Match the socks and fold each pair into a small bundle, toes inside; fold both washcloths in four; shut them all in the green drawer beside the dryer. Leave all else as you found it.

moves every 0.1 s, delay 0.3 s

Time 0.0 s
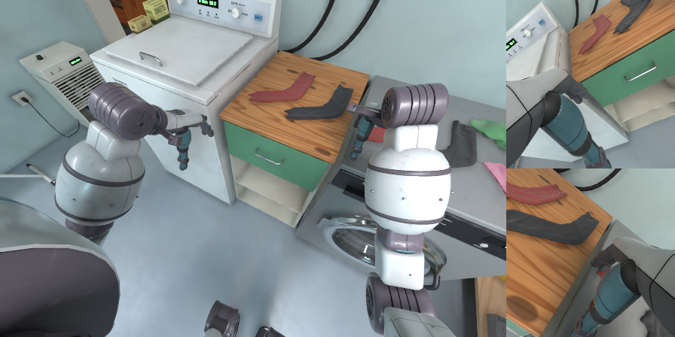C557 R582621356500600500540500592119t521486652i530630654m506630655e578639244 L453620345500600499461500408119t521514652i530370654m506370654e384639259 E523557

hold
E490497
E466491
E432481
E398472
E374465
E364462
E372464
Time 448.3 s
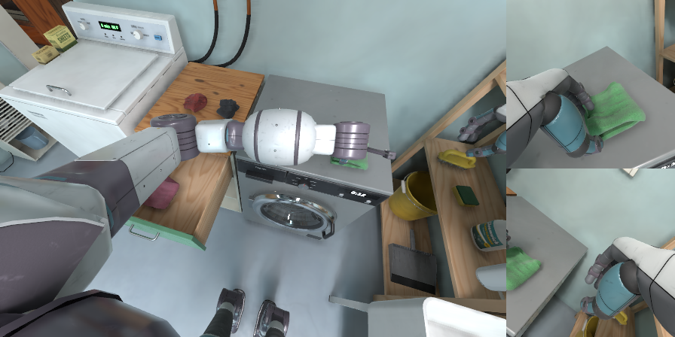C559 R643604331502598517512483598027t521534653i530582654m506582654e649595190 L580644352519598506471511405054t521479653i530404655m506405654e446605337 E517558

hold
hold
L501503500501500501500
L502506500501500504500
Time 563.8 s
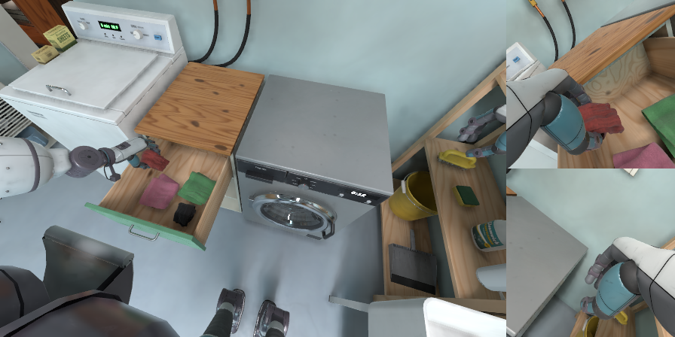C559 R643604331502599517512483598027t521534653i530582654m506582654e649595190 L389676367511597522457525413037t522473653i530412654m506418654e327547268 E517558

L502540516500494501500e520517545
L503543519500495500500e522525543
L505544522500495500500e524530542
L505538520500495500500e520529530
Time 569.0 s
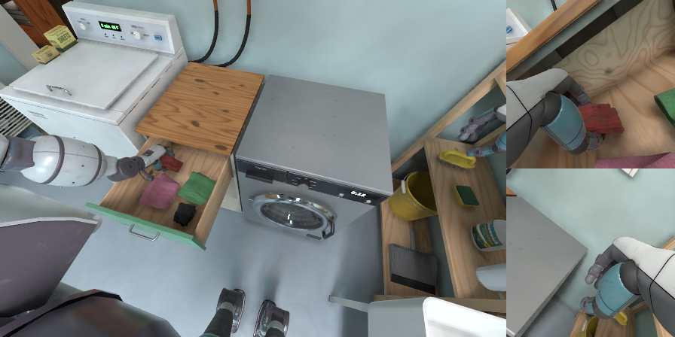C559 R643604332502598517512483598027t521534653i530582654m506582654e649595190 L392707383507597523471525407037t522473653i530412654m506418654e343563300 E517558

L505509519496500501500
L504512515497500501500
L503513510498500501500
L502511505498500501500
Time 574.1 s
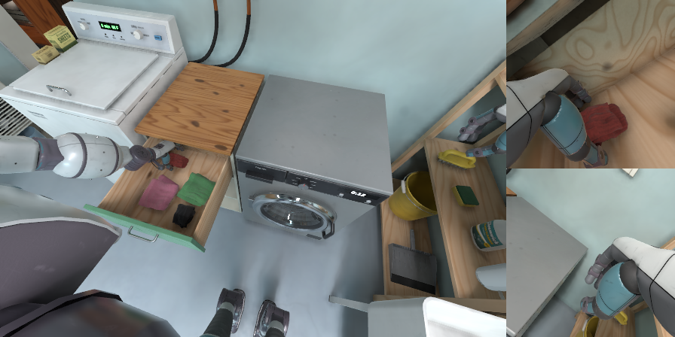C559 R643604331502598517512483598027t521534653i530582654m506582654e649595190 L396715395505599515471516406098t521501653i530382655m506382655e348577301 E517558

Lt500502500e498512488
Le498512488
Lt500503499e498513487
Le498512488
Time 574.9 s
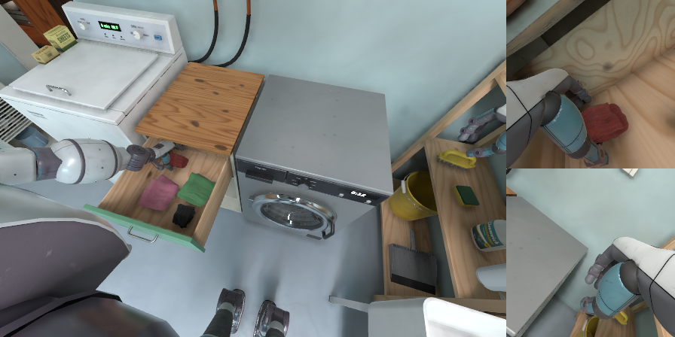C559 R643604331502598517512483598027t521534653i530582654m506582654e649595190 L395715395505599515471516406098t521500654i530382655m506382655e346582294 E517558

L500489496507500498500t500501500
L500485495509500497500t500499501
L498485493510500497500e491516464
L498487493510501497500
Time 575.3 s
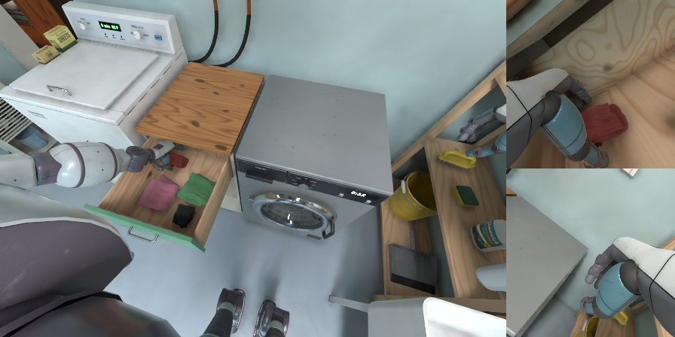C559 R643604331502598517512483598027t521534653i530582654m506582654e649595190 L396714394506598518471519406101t521503653i530382655m506382655e345585290 E517558

L496488490
L495490485503502499500
L494489483500503500500
L494493478498505500500
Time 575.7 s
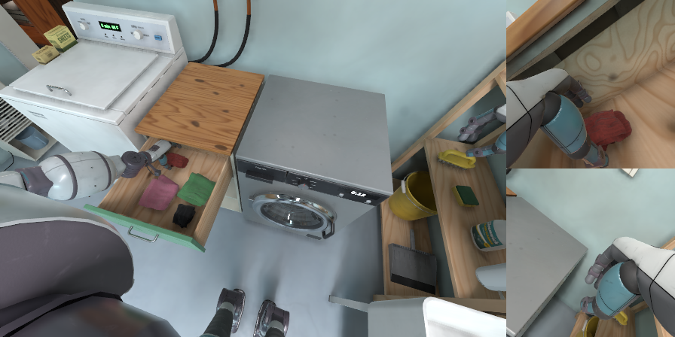C559 R643604331502598517512482598027t521534653i530582654m506582654e649595190 L395708393509595530472532409100t521502653i530382655m506382655e342589278 E517558

L493491480496506501500
L492492479494508502500
L492490481494509503500
L492492481493509503500
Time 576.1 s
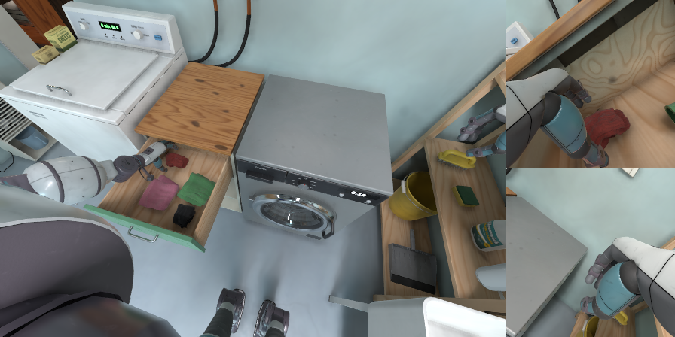C559 R643604331502598517512483598027t521534653i530582654m506582654e649595190 L393704386511594531468533411100t521502654i530382655m506382655e338585272 E517558

L493493483493509503500
L494495486493509503500
L494498487492509504500
L495499491492507505500
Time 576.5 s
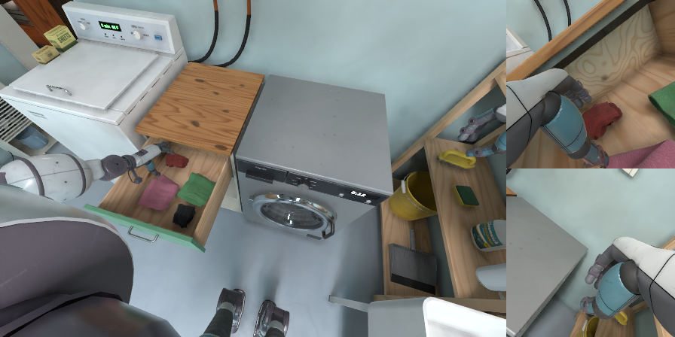C559 R643604331502598517512483598027t521534653i530582654m506582654e649595190 L389700377510597522457525413100t521502654i530382655m506382655e334577269 E517558

L495499493492507506500
L495500493492506506500
L496501493492506505500
L495500495492506505500
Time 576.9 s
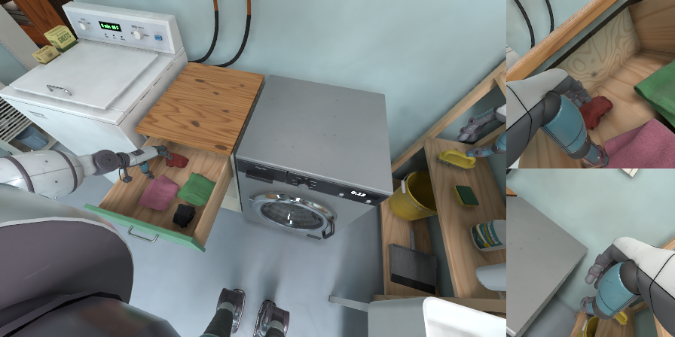C559 R643604332502598517512482598027t521534653i530582654m506582654e649595190 L387699372507599512446513417100t521502654i530382655m506382655e332575268 E517558

L496501495492506505500
L497500498493506505500
L498501499495505504500
L498501500496503503500
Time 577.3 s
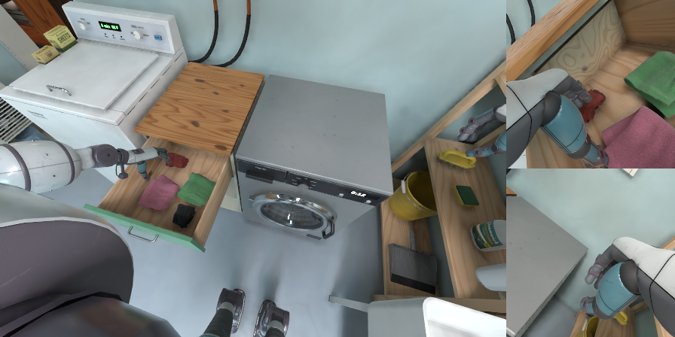C559 R643604331502598517512483598027t521534653i530582654m506582654e649595190 L384699369500600501438500421100t521502654i530382655m506382655e332570272 E517558

hold
hold
hold
L501501500499500500500t500498500i500501500m500503500
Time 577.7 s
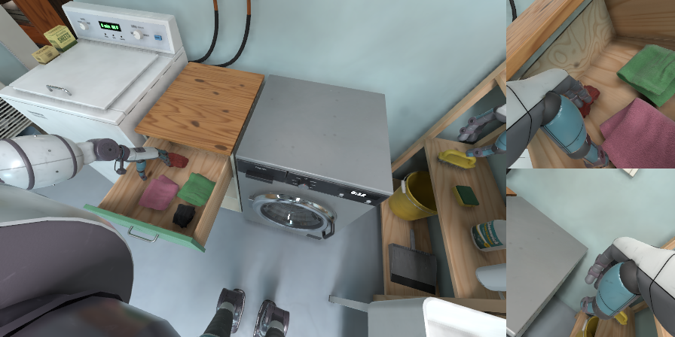C559 R643604331502598517512483598027t521534653i530582654m506582654e649595190 L383700368494600493433491426100t521502654i530382655m506382655e333571274 E517558

L501503500499500501500t500495500i500504500m500507500
L501506500499500501500t500492500i500508500m500510500
L501508499498500502500t500490500i500510500m500511500
L501508499498500502500t500490500i500509500m500511500
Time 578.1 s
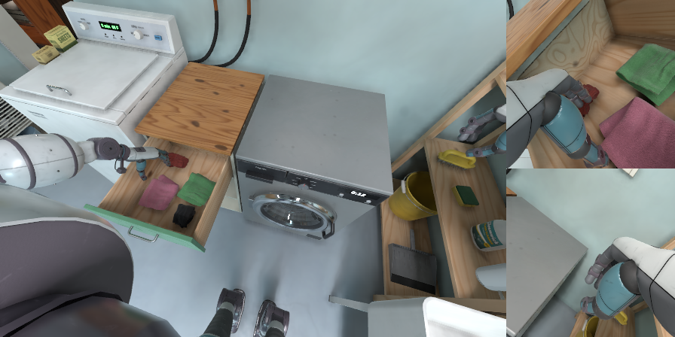C559 R643604331502598517512483598027t521534653i530582654m506582654e649595190 L383700368493599492433489426098t521501654i530383655m506383655e333571274 E517558

L501508500498499502500t500491500i500509500m500505500
L501508500498499502500t500498500i500503500m500504500
L501508499498499502500t500498500i500503500
L501507500498500502500t500498500i500502500
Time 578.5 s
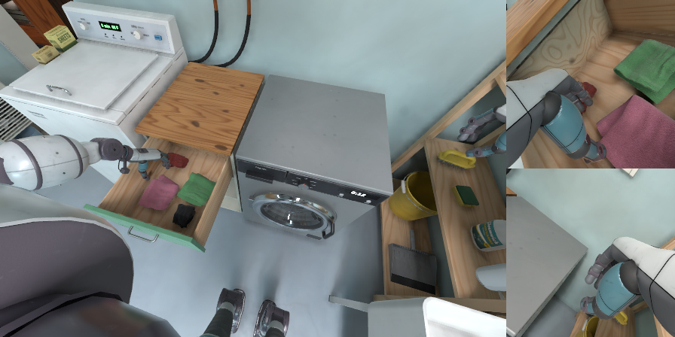C559 R643604331502598517512483598027t521534653i530582654m506582654e649595190 L383703367491599489434486426074t521490654i530394655m506397655e334574274 E517558

L501508499
L502507499499500501500t500499500i500500499m500501500
L501505500499499501500t500494499i500504499m500503499
Lt500500499i500501500m500501500
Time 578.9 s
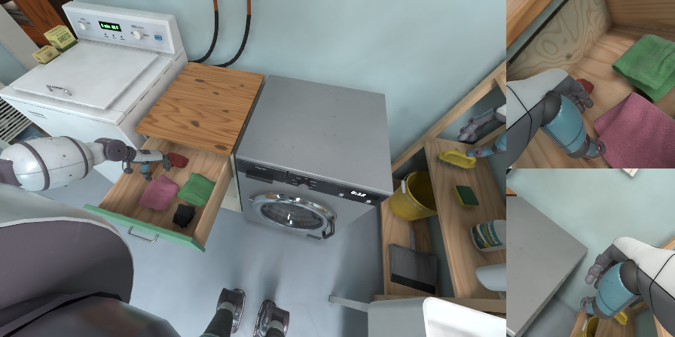C559 R643604331502598517512483598027t521534653i530582654m506582654e649595190 L384706367488598486435482426068t521487654i529398655m506399655e336578275 E517558

Li501500500m500499500
Lt500502500i500498500
Li500499500
hold
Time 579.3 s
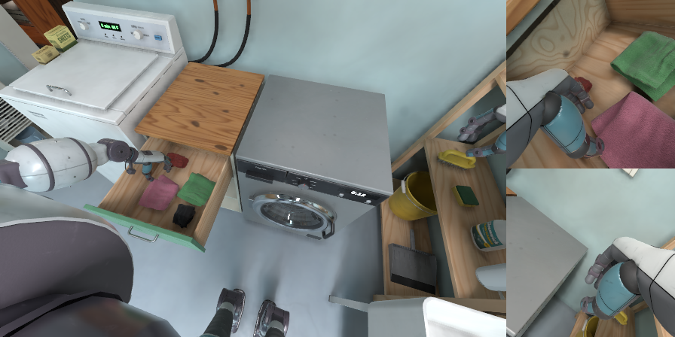C559 R643604331502598517512483598027t521534653i530582654m506582654e649595190 L384708367488598485436481426063t521484653i529400655m506400654e337580275 E517558

L500501500
L500504500
L500508500
L500511499
L500512499
L500513500
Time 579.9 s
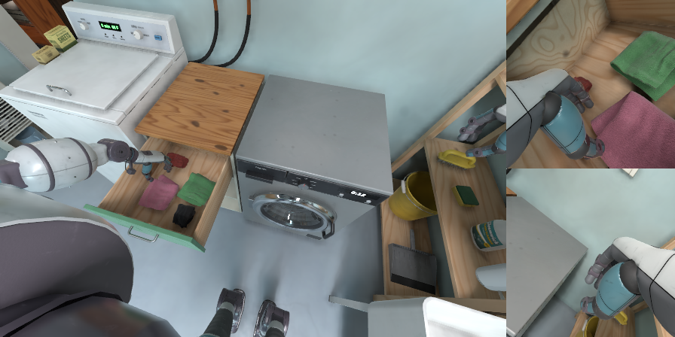C559 R643604331502598517512483598027t521534653i530582654m506582654e649595190 L384708367488598485435481426066t521485653i530399655m506399654e337581275 E517558

L500511500
L500509500
L500505500
hold
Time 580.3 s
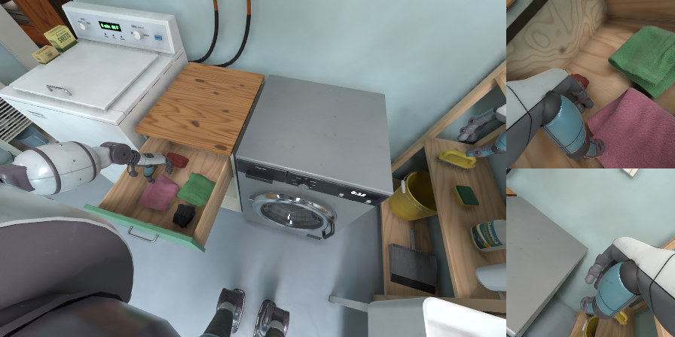C559 R643604331502598517512483598027t521534653i530582654m506582654e649595190 L384713367488598485435481426066t521485653i530399655m506399654e338585275 E517558

L500501500
R500500500
hold
hold
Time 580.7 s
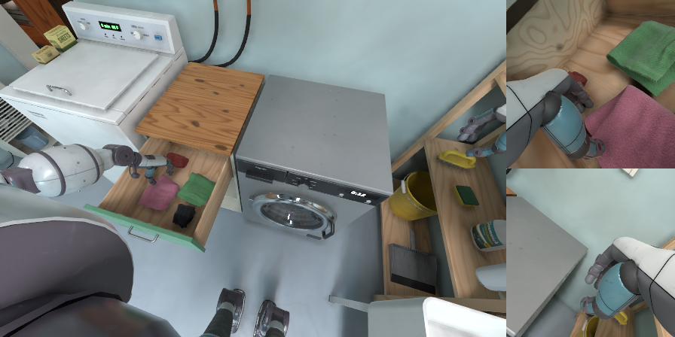C559 R643604331502598517512483598027t521534653i530582654m506582654e649595190 L384715367488598485435481426065t521485653i530399655m506399654e339587275 E517558

hold
Lt500497500i500503500m500503500
L499500499t500493500i500506500m500506500
Lt500490500i500510500m500509500
Lt500489500i500511500m500511500
L500500500499500501500t500490500i500511500m500511500
L500500501498500502500t500492500i500505500m500505500
L502500502497500503500t500498500i500504500m500504500
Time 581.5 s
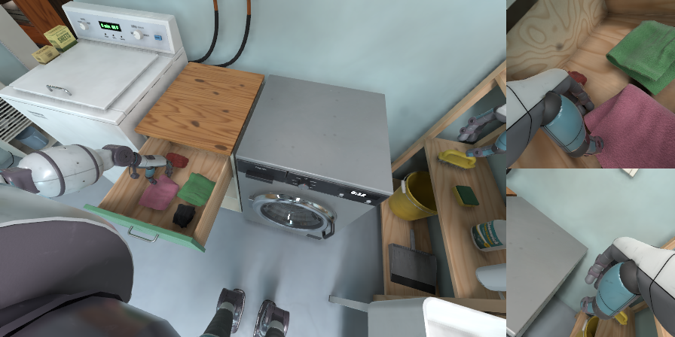C559 R643604331502598517512483598027t521534653i530582654m506582654e649595190 L384715366488598485435481426051t521478653i530406655m506406654e339587274 E517558

L502500504497500503500t500497500
L503500503497500503500t500494499i500507499m500504499
L503500503497500502500t501484496i500512497m500506498
L503500503497500503500t501483496i500512497m500507498
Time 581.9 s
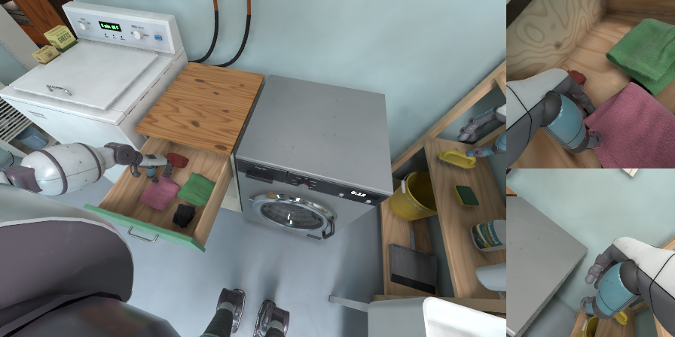C559 R643604331502598517512483598027t521534653i530582654m506582654e649595190 L384715367485597482436477427036t521471653i530414655m506414654e340587275 E517558

L503500503496500503500t501492498i500506499m500504500
L503500504496500503500t500501501i500500501
L502500503497500503500t500504501i500499501
L502500502497500503500
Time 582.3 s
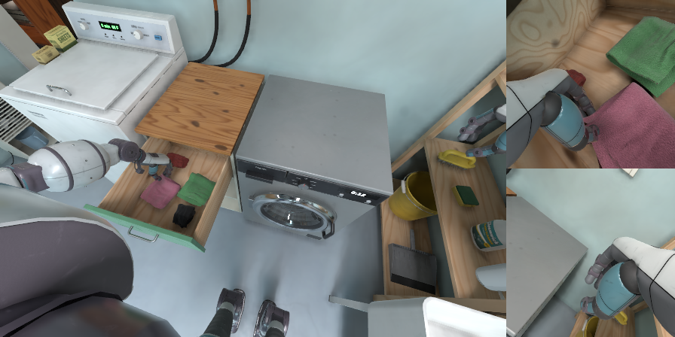C559 R643604331502598517512483598027t521534653i530582654m506582654e649595190 L385715368481596478437471428014t522457650i530425652m506421653e342589277 E517558

L502500501497500503500t500503501
L502500502497500502500t500503501i500499500
Li500499501m500500501
Lt500502501
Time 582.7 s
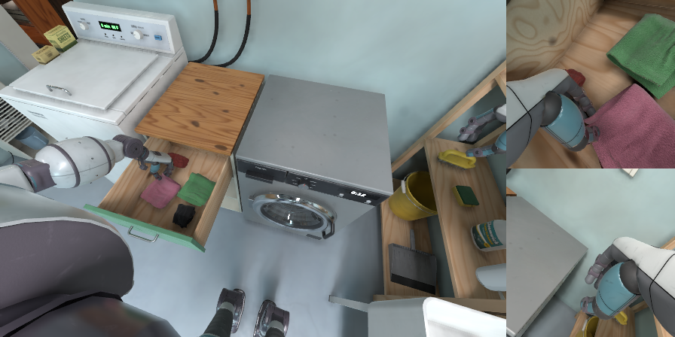C559 R643604331502598517512483598027t521534653i530582654m506582654e649595190 L386715369477594473438465429018t522461651i530424654m506421654e343591280 E517558

Li500499501
hold
Li500501500m500501500
hold
L500499500499500501500
L500498501498500502500
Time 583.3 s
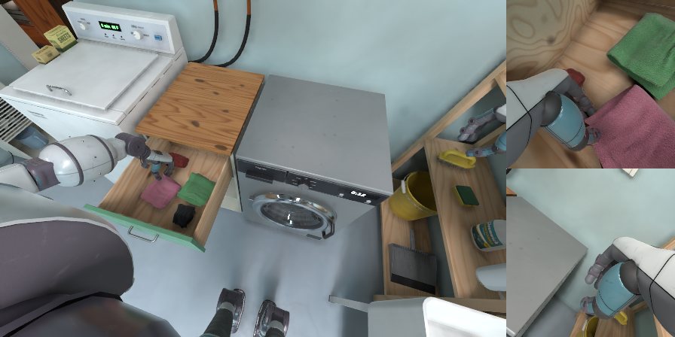C559 R643604331502598517512483598027t521534653i530582654m506582654e649595190 L386715369476593472439463430022t521465653i530423655m506421654e345593281 E517558

L502496502497500503500
L502494503496500504500
L504492504
L506491506500500500500
L505491505503500497500
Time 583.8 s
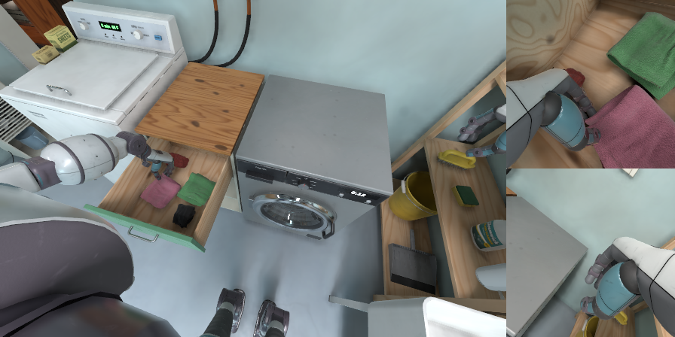C559 R643604331502598517512483598027t521534653i530582654m506582654e649595190 L386714369474592470440460431021t521465653i530424655m506422654e345593282 E517558

L502491503505500496500i500496500m500497500
L500490500506500495500t500503500i500493500m500494500
L499489499507500494500t500504500i500492500m500493500
L499490497507501493500
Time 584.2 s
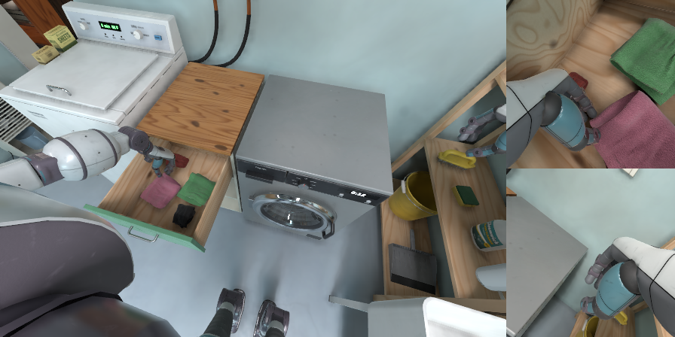C559 R643604331502598517512483598027t521534653i530582654m506582654e649595190 L388711371473591469440459431021t521465653i530424655m506422654e346592283 E517558

L498490498507500494500m500498500
L499490498506500494500
L499492498504500496500
L499495499503500497500
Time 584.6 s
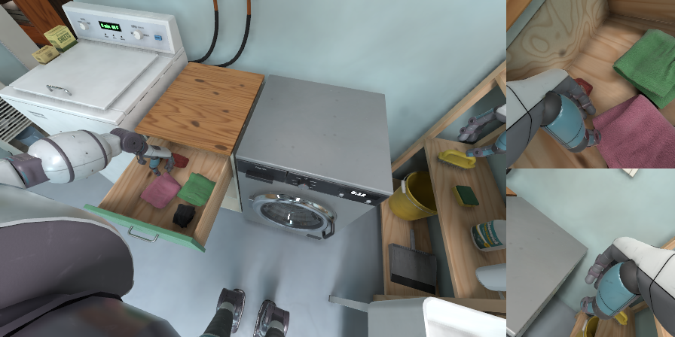C559 R643604331502598517512483598027t521534653i530582654m506582654e649595190 L388707371480595478437470428032t521468653i530416655m506415654e341586280 E517558

hold
hold
hold
hold
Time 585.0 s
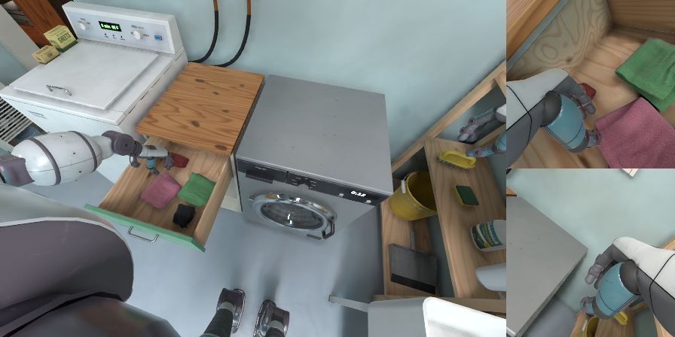C559 R643604331502598517512483598027t521534653i530582654m506582654e649595190 L388704371486598484436479427033t521468653i530415655m506415654e338581277 E517558

L499496497502499499500t500498500i500502500m500502500
L499491493504499497500i500501500m500501500
L498483489506498495500t501492499i500505499m500503499
L498477487508497493500t500499500i500502500m500502500
L498471484510496492500t500496499i500503499
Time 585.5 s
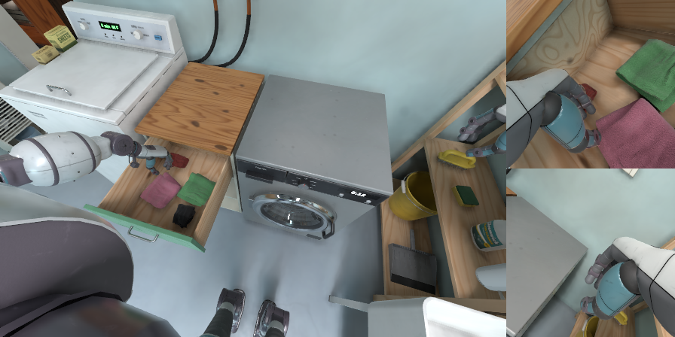C559 R643604331502598517512483598027t521534653i530582654m506582654e649595190 L388703371487598485436480426032t521468653i530415655m506415654e337580277 E517558

L499468481511496491500t499502501i500499501
L501464481511495491500
L504461481511495491500i500499501
L508457479510494492500t500501500
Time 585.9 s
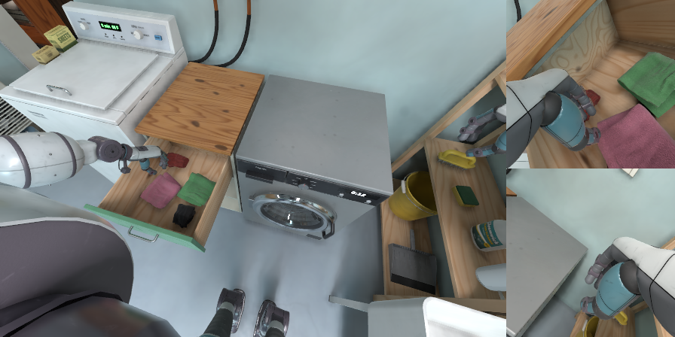C559 R643604331502598517512483598027t521534653i530582654m506582654e649595190 L387695366495600496438494422025t522464653i530419654m506418654e332564275 E517558

L511454477510494492500
L511455477511493493500
L512460475511494493500
L512468472511494493500
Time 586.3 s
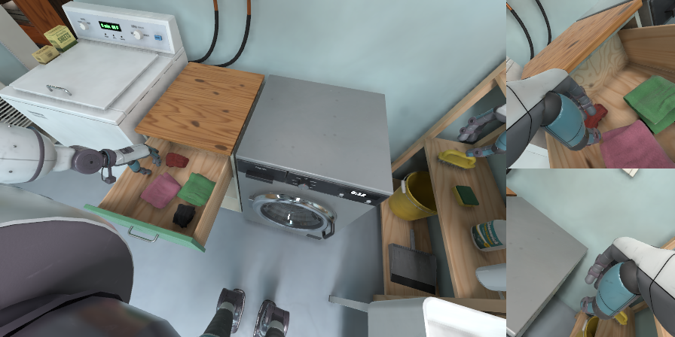C559 R643604331502598517512483598027t521534653i530582654m506582654e649595190 L389679359507599511444513419027t521465654i530418655m506418654e332534283 E517558

L512474469511493493500
L512480463512493494500
L512482460512493494500
L511485456512493494500
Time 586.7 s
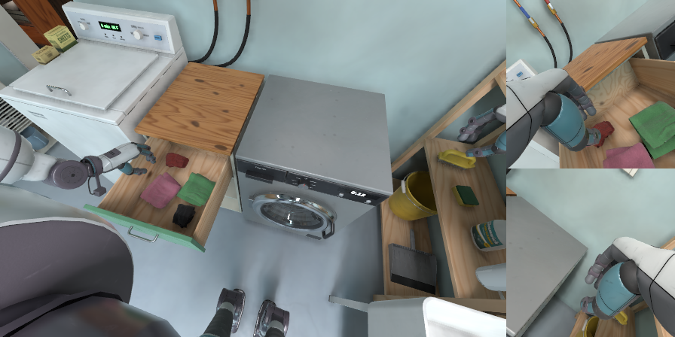C559 R643604331502598517512483598027t521534653i530582654m506582654e649595190 L394662350515595527453531417027t521466653i530418655m506418654e337515287 E517558

L509488455512493494500
L504494454512493495500
L498499454511494495500
L493504450510497496500
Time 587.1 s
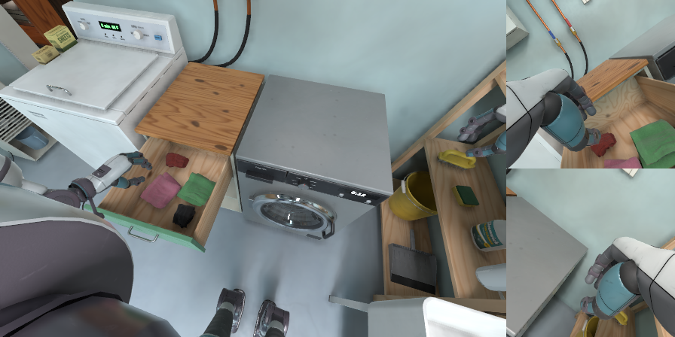C559 R643604331502598517512483598027t521534653i530582654m506582654e649595190 L398654335519588544465547419027t521466653i530418655m506418654e336514286 E517558

L489507446509498496500
L487510444509499497500
L487512443508499497500
L487515446508499498500
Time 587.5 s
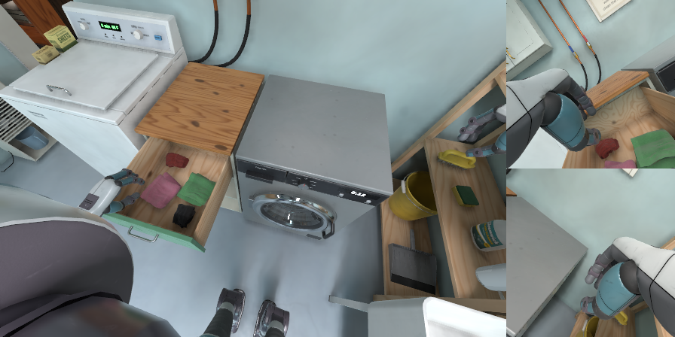C559 R643604331502598517512483598027t521534653i530582654m506582654e649595190 L398652317520579558474561425027t521466653i530418655m506418654e333524282 E517558

L488517452508499497500
L492519463508499497500
L495522474508499497500
L497531483507499498500
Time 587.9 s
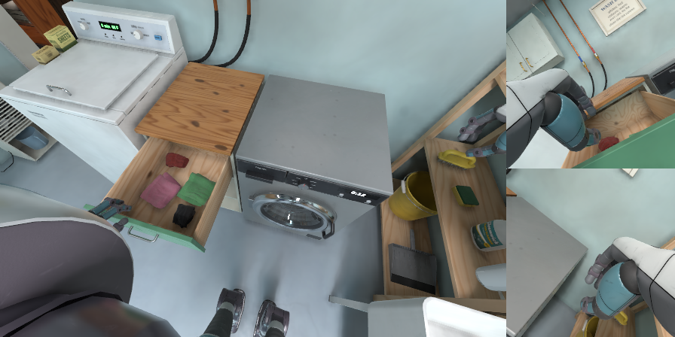C559 R643604331502598517512483598027t521534653i530582654m506582654e649595190 L393655296522571567478570432027t521466653i530418655m506418654e329539276 E517558

L498539488507500498500
L499544492506500499500
L499545495505500499500
L500538497503500499500
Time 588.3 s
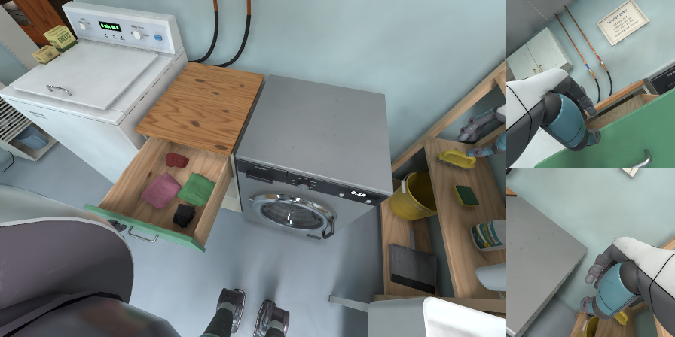C559 R643604331502598517512483598027t521534653i530582654m506582654e649595190 L390664284524562575482578441027t521466653i530418655m506418654e328556266 E517558

L501529499502500499500
L501516499
hold
hold
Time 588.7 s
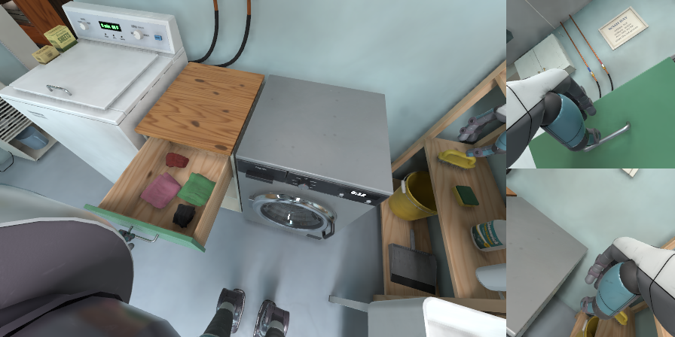C559 R643604331502598517512483598027t521534653i530582654m506582654e649595190 L390680282525555579484583447027t521466653i530418655m506418654e330574256 E517558

hold
hold
L500502503
L501504506
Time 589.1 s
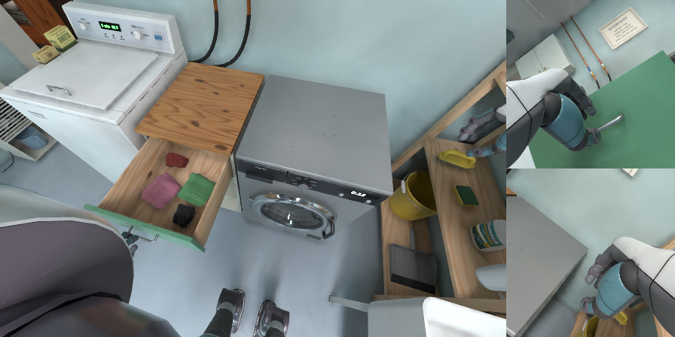C559 R643604331502598517512483598027t521534653i530582654m506582654e649595190 L390684282526554580484584448027t521466653i530418655m506418654e331578254 E517558

L503506510
L504508512
L505509514
L504509514
